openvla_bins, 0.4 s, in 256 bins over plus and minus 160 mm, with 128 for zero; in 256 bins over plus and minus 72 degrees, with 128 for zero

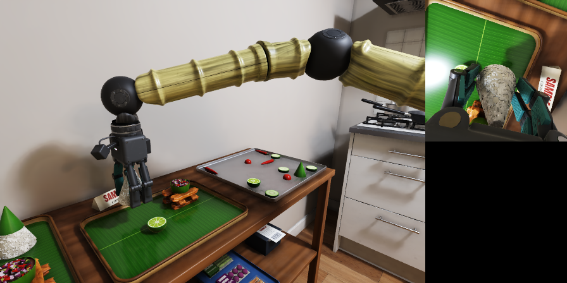R -193 125 571, 1 96 26, -69 -19 70, 70. Camera 1195, 0 -97 -26

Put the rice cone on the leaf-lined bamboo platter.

115 161 125 128 128 128 158
